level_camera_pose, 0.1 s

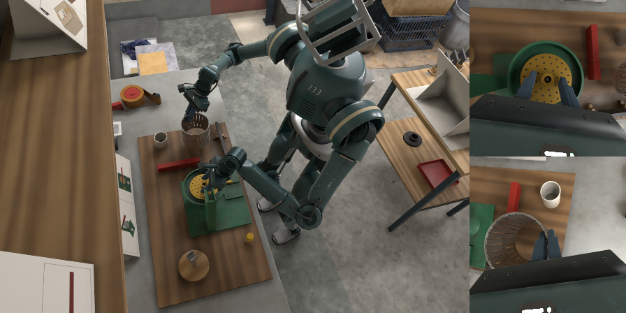R -147 1060 884, -42 86 -29, -58 -1 82, 5. L -61 1071 580, -50 87 1, 1 0 100, 45. Base. Camera 2050, 4 83 55, 100 -5 0
R463765471458586471442499582005 L485768395450587501501500600045 B500500500

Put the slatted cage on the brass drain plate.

R464757460460586467437500578000 L488762395450587501501500600045
